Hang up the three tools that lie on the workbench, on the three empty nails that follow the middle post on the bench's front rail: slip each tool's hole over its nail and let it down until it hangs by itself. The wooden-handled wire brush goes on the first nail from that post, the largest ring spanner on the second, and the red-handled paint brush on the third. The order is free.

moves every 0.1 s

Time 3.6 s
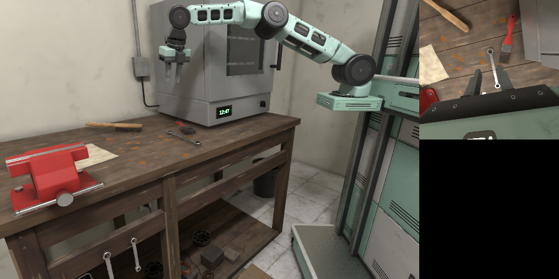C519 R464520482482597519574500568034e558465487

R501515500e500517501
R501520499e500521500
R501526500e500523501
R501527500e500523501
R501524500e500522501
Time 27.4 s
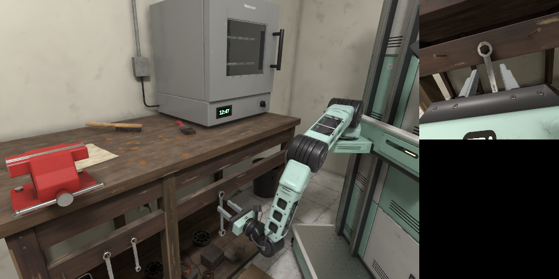C519 R515640449433484573574500567048e579569418

R513496486e507496493
hold
hold
hold
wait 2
R502492498501500501527
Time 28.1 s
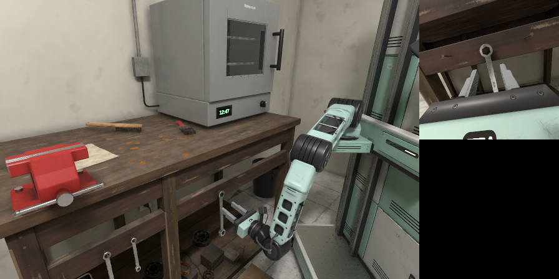C519 R518640446433484573574500567048e581568416

R504482495
R507467491501499502500
R509455489501499502500
R510444487502499503500
R511437486503500503500e510448492
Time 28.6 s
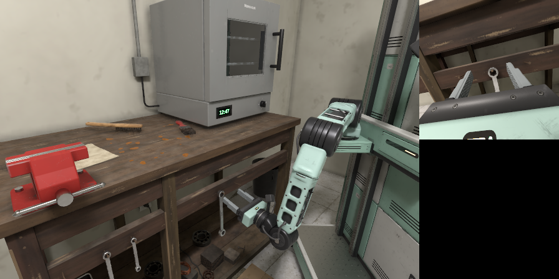C519 R522620441433480571573501569075e584553411

R510434487503500504500e510445497
R507433489503500504500
R503433492
R500433496502502502500
R496434502501505501500
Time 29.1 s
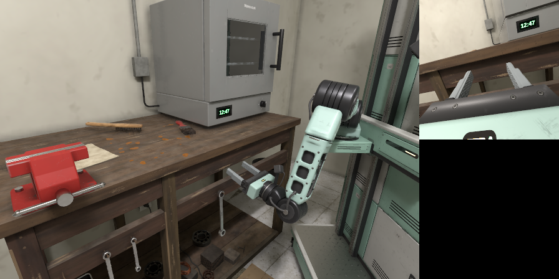C519 R524587437434475571573501568075e590526412

R491437508500508499500
R485440516497513495500e497452528
R481447523493518491500
R475455532489522487500
R471464538484523484500
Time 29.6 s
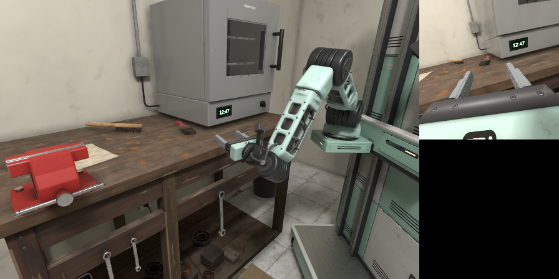C519 R515561447455492589589495545075e588503425

R468475543479522482500
R466482546475520483500
R465490548472516484500
R464496548470512486500
R464500549469508489500
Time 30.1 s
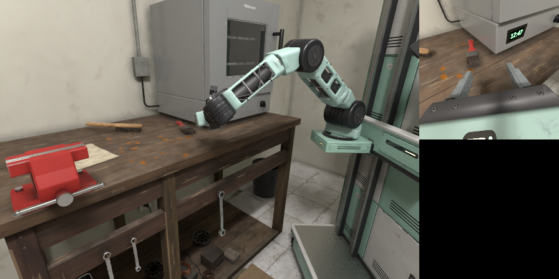C519 R497555470486542590596483523075e577496448

R464504550468504493500
R465506549469500496500
R465508550470498499500
R468511547473496502500
R471513544476495504500
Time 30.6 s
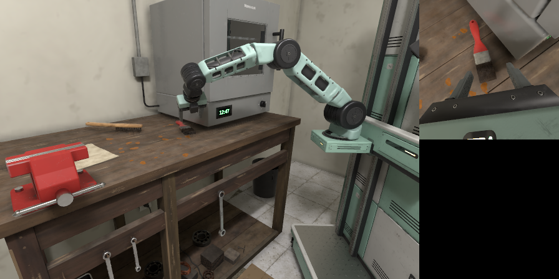C519 R479560494488581558595492531075e568494474

R478516534482495504500
R485517524488496503500
R493516512494497502500
R498512504
R500506500
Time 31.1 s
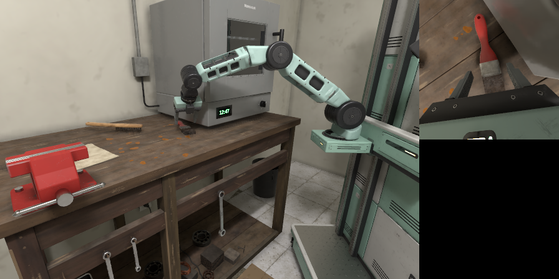C519 R473567503483588544593500536075e566496486

R501502499500500500500
R501499500
hold
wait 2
R501502499
R501506500
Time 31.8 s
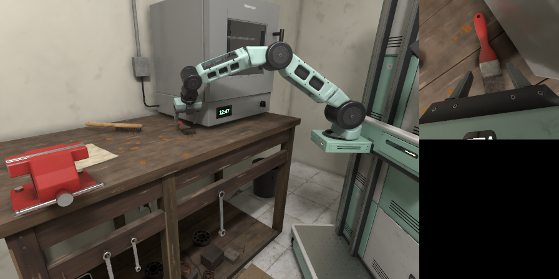C519 R473568503483588544593500536075e566496486

R501513500
R501516501500499500500
R500514500
R501509500500499500500
hold
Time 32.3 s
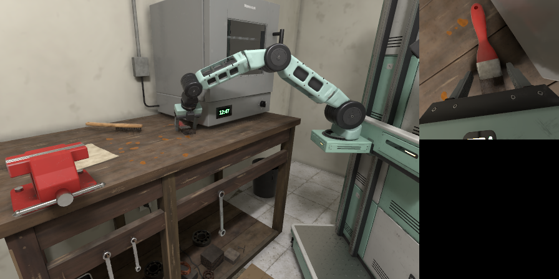C519 R473575503483588544593500537075e565498486

R501501500
hold
R500499500500500500460
R501499499500500500460
R501499499500500500460
hold
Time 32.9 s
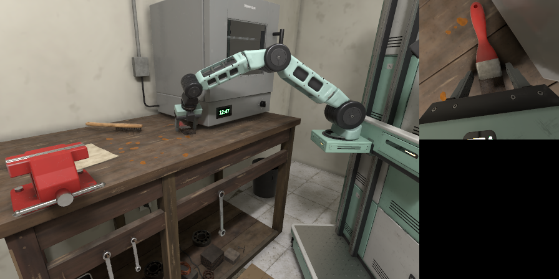C519 R473575503483588544593500537057e564498487

R500499500500500500460
R501499500500500500490
R501499500500500500490
R501499499500500500490
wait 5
R503496495
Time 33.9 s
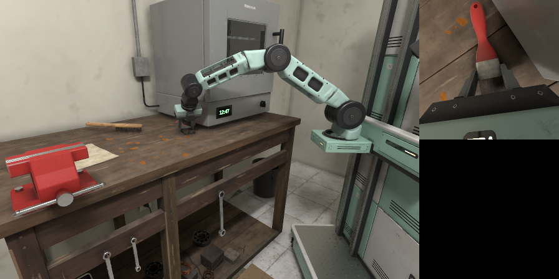C519 R473575503483588544593500537050e564498486

R506493487
R511491472
R517493458
R521495447
R523498443500499500500
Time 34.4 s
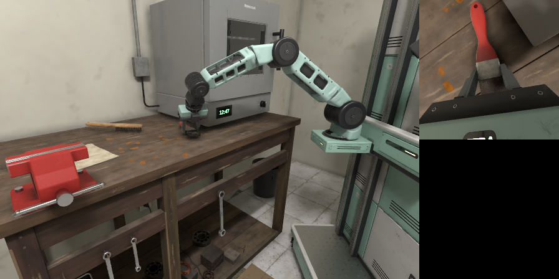C519 R480572485482588544593500537050e568493479

R522501445
R520503452e507495482
R514504467
R508505480500500500524
R504504492
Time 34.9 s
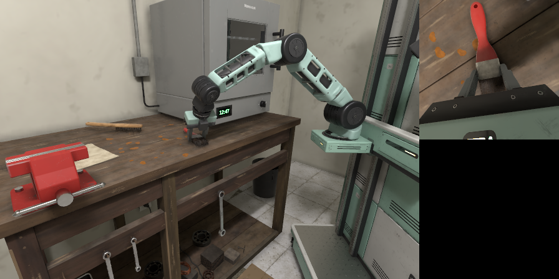C519 R487575467482588543592500538050e572491471

hold
hold
hold
hold
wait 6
R499494505
